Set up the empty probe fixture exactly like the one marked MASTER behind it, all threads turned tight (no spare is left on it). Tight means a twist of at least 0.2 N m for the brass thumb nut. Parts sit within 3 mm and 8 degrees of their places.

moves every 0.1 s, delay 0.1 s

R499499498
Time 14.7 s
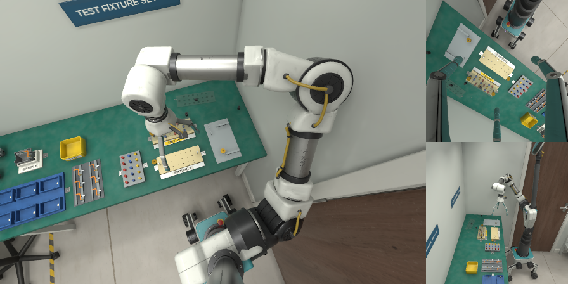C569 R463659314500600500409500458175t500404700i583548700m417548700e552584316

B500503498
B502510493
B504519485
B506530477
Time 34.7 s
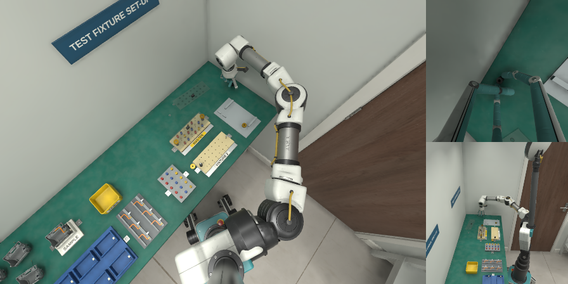C569 R528732435522594527440535428035t500537673i515509700m485509701e566645344

Ri495497499m505497499
Ri495497499m504498499
Ri494497499m506498499
Ri493498498m507498498
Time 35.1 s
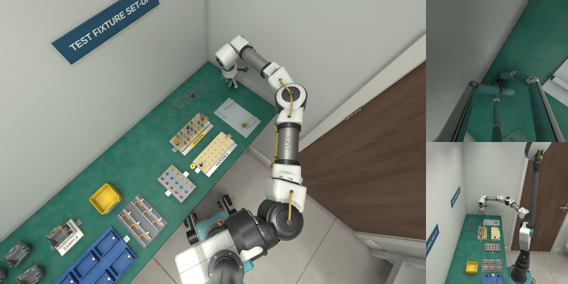C569 R528732435522594527440535428030t500537673i513506700m488506700e566645344

Ri492499498m508499498
Rm508500498
Ri491500498m509501498
hold
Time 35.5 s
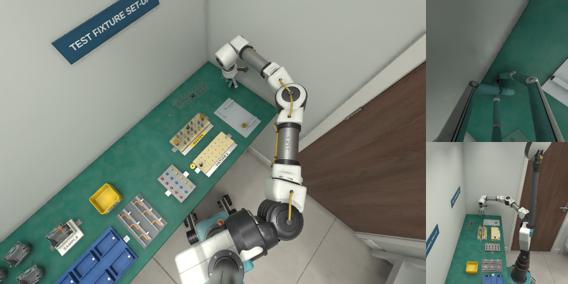C569 R528732435522594527440535428030t500537673i512507701m488506700e566645344

hold
R499487494
R498477487
R495470467500499500500e520478492
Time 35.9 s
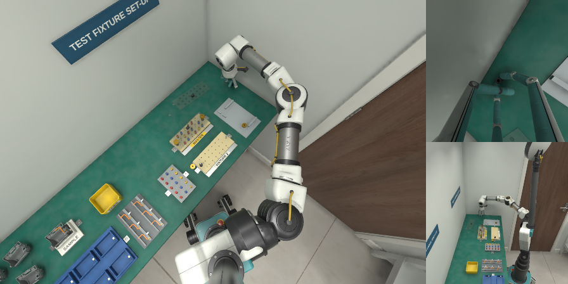C569 R528729433522594527440535428030t500537673i512507701m489507700e567643344

R492472445
R490476427
R489481418
R488483415499499500500
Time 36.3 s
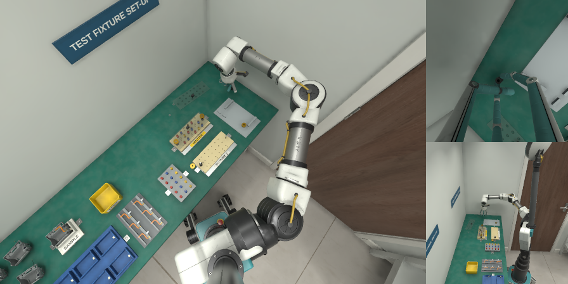C569 R525721414522593528441536428030t500537673i512507701m489507700e579635340

R487484415
R487483414e522489487
R487484415e517489489
R487484415499499500500e512487490
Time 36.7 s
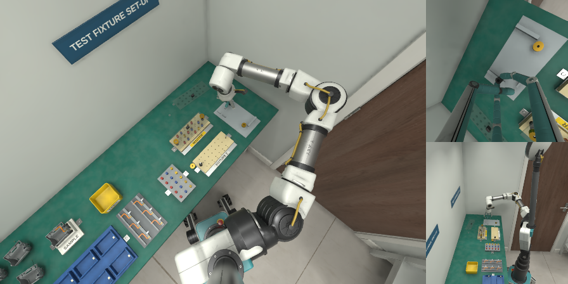C569 R521716386521593529441536427030t500537673i512507701m489507700e587630335

R487484415
R487486415
R488490420
R491503437
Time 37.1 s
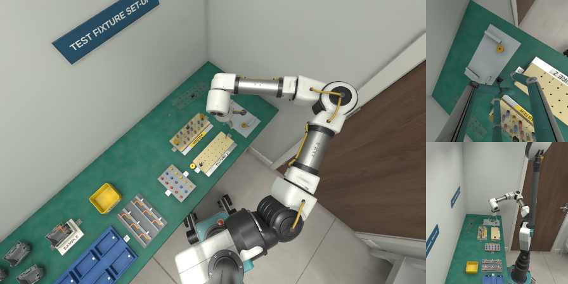C569 R517712358521593529442536427030t500537673i512507701m489507700e589626333

R494514459
R496516479
R498510491
R499503497499500500500e500501500
